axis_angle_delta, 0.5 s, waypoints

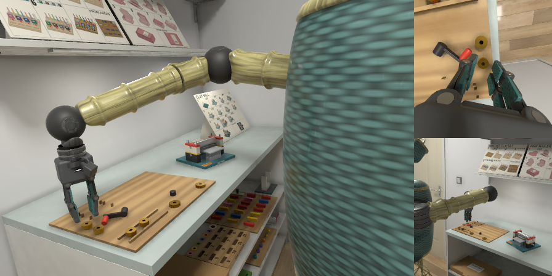R 627 330 62, 0 0 -100, 4 100 0, 33. Base. Camera -102 480 395, 76 -60 -24, -63 -77 -7

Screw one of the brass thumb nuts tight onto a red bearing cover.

position: -0.3 0.1 -3.0
base: 0.0 0.0 0.0
